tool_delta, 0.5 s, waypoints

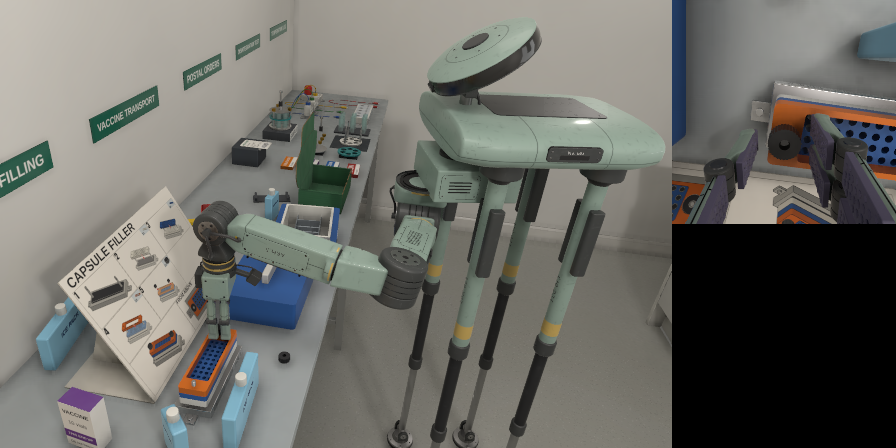R -198 733 867, 0 100 0, -2 0 -100, 42. Base. Camera 820, 3 48 88, 100 -6 0

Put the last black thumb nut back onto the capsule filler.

R517501454500500421500 B500500500
